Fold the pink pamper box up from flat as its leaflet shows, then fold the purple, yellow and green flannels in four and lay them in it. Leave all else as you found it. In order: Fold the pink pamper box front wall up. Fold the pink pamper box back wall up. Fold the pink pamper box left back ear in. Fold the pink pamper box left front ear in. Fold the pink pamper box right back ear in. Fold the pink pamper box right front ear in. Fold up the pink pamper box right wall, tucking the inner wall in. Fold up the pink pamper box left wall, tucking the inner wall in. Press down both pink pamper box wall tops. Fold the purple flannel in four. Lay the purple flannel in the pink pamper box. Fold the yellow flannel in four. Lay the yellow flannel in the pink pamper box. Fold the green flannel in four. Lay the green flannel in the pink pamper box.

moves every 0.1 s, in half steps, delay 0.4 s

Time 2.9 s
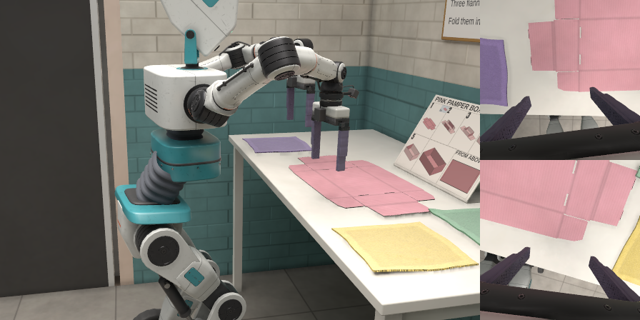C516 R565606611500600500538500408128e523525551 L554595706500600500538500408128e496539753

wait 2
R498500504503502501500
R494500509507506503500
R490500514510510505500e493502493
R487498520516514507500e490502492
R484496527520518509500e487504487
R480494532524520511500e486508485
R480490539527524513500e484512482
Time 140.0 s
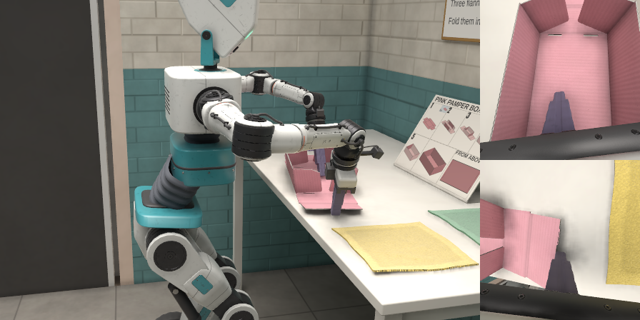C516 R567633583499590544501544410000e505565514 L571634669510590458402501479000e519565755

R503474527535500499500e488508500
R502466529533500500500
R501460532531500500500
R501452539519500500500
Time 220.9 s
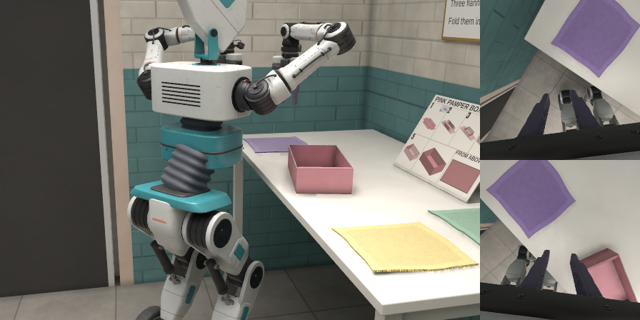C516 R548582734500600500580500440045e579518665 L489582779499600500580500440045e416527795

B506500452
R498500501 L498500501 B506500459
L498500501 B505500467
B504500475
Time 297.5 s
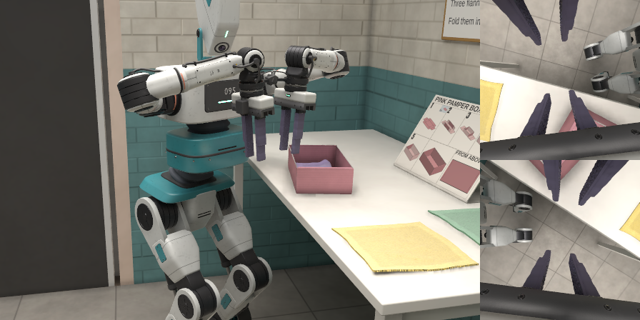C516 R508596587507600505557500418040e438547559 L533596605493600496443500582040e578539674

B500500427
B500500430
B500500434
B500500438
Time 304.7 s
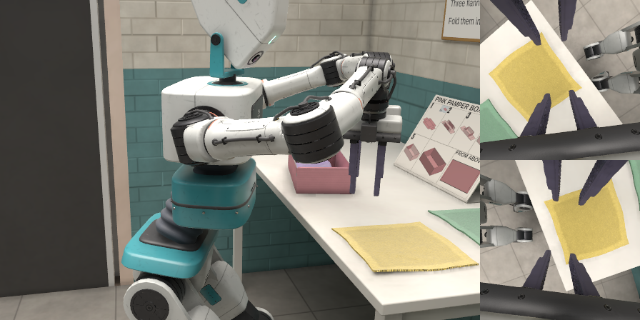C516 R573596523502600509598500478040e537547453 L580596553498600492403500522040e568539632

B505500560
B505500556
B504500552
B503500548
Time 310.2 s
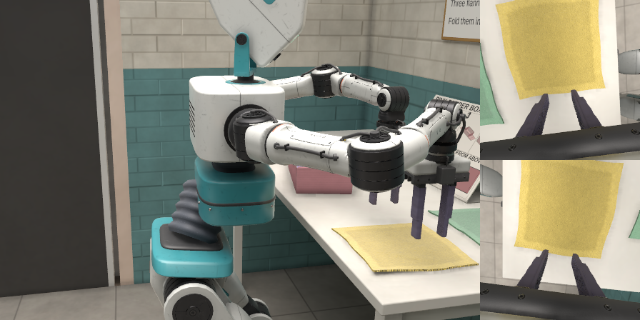C516 R604617508500600500598500520051e556559451 L594617560500600500402500480049e564547629

R500546500 L500548500e502518499
R500538500 L500538500e503522501
R498528501 L500528500e501516502
R500518500 L500518500
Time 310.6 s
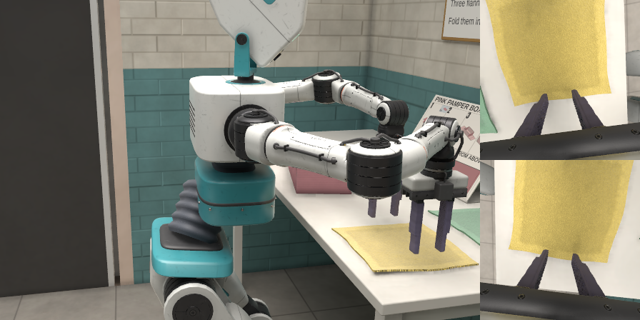C516 R604627507500600500598500520051e555561450 L594627559500600500402500480052e565551628

R500510500 L500508500
hold
hold
R500506500501500502494 L500506500500500500493
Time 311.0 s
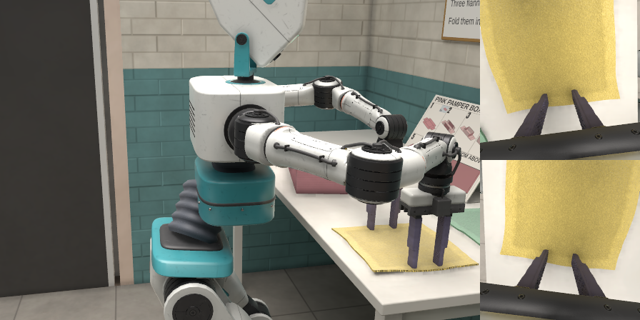C516 R604635507500600500598500520051e555564450 L594635559500600500402500480052e565556627

hold
R500506500500500500500
L500506500500500500504
hold
hold
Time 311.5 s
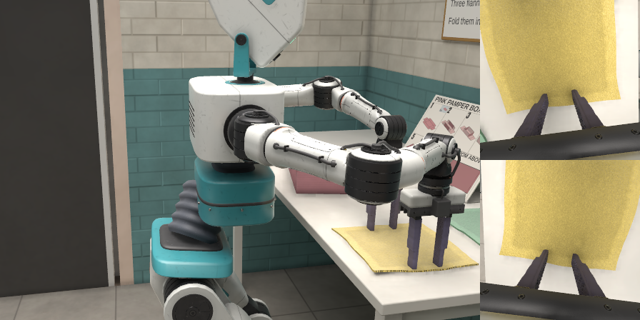C516 R604635507500600500598500520051e555564450 L594635559500600500402500480052e565556627

R500506500500500500493 L500506500501502502493
hold
L500506500500500500500
hold
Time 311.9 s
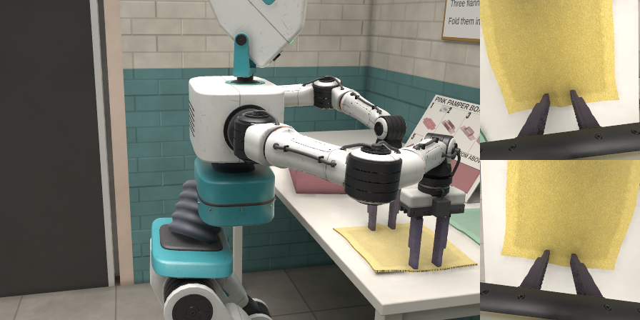C516 R604635507501600500598500520045e555564450 L594635559500600500402500480045e565556628

hold
hold
hold
hold
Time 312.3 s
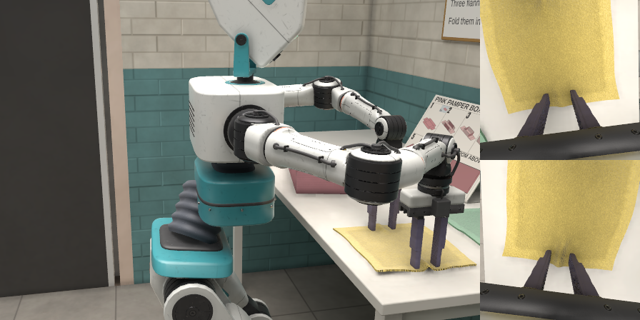C516 R604635507501600500598499520039e555564450 L594635559500600500402500480038e565556627

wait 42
R499506498501500502491 L498506501501500502492
hold
hold
L500504500500500500500
hold
hold
R500504500498500501492 L501504502500500500492
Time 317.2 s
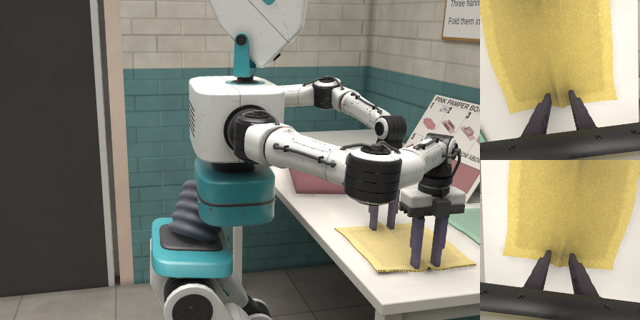C516 R604635507500600500598500520039e555564450 L594635559500600500402500480038e565556627

hold
hold
R499504498500500500490 L498504501501500502490
R499504498500500500490
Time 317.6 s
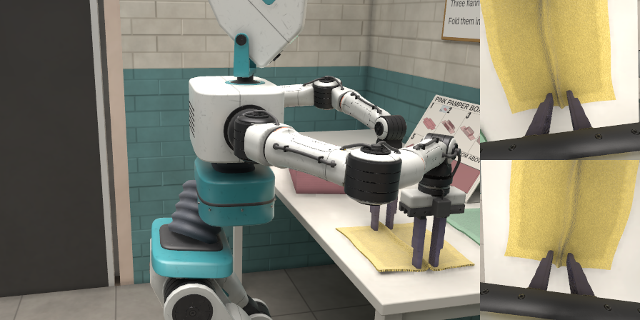C516 R604635507500600500598500520022e555564450 L594635559500600500402500480022e565556628

L500502500
R499502498501500502494 L500502500500500500494
R499502498501500502494 L500502500500500500494
R500502500500500500494
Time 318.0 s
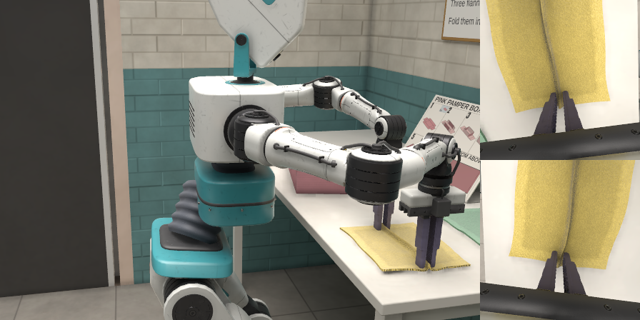C516 R604635507501600500598500520012e555564450 L594635559500600500402500480012e565556628

hold
hold
hold
hold
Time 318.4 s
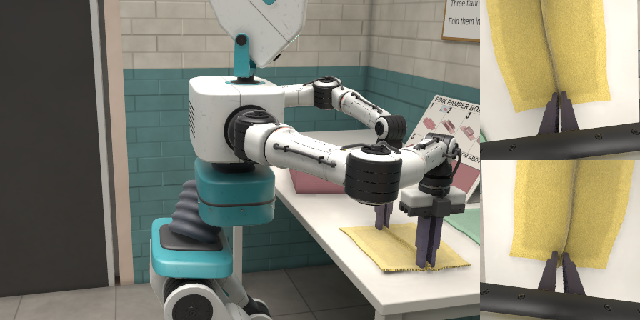C516 R604635507500600500598500520012e555564450 L594634559500600500402500480005e565556628

hold
R499502498500500500490
hold
hold
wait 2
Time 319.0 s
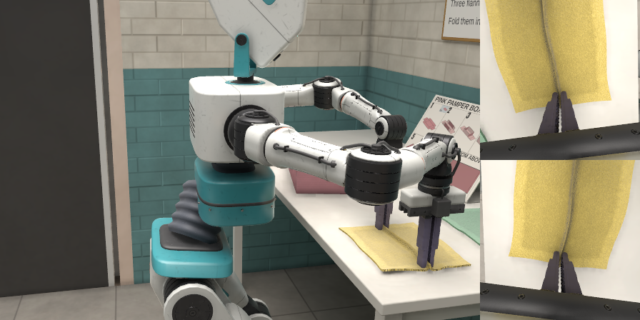C516 R604635507501600500598499520005e555564450 L594634559500600500402500480005e565556628

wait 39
R500492500 L498492501
R500478500 L498480501
R501466502 L500466500
R500458500 L500456500
R500452500 L501452502
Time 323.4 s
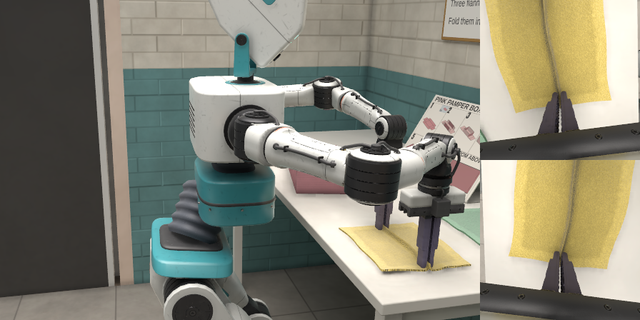C516 R604634507501600500598499520005e555564450 L594634559500600500402500480005e565555628

R502448499 L500448500
R500448500 L500448500
R500448500 L501448502e495470496
R500448500 L500448500e493468497
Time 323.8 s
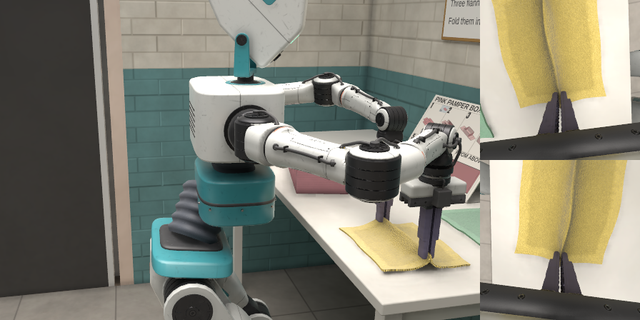C516 R604628507501600500598499520005e555563450 L594628559500600500402500480005e565553628

R501450502 L496450500500498500500
R498462508498488501500 L476462503500488500500
R495472515498478501500 L457472506500478500500
R488478519500474500500 L442478506500474500500
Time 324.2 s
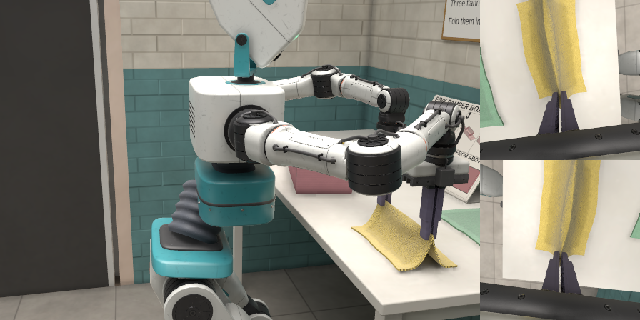C516 R604615507501600500598499520005e556559450 L594615559500600500402500480005e563545628

R482482523500472500500 L433482507501472502500
R477486527500472500500e506488506 L430486509501472502500e490472518
R474490530501472502500 L430488509501472502500e488470519
R473494531501472502500 L429494507501472502500e491476515
